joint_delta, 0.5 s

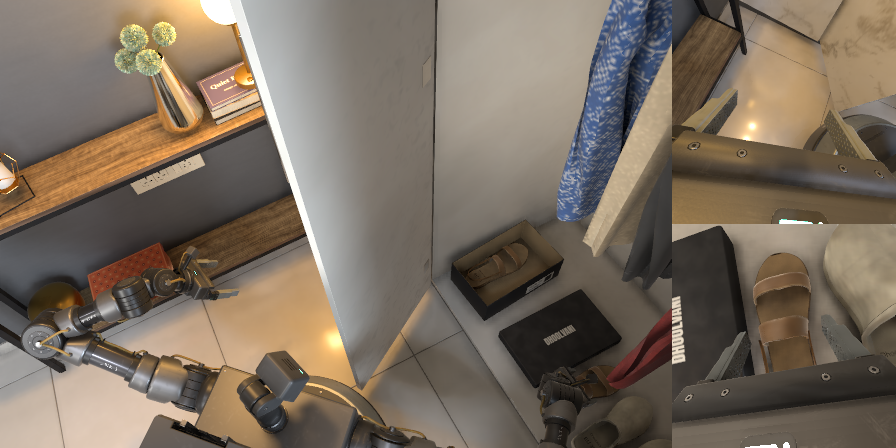R joints 24 77 -36 88 -46 -39 -55, 495 -716 141, 44 -47 -77, -73 -68 0, 89. L joints 14 116 31 143 -51 26 -39, 371 307 533, 56 -39 -73, -55 -83 2, 110. Torso joints 15. Camera -165 -417 1899, 48 29 -83, 33 -93 -13

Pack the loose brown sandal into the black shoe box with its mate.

R497491495485521502483494
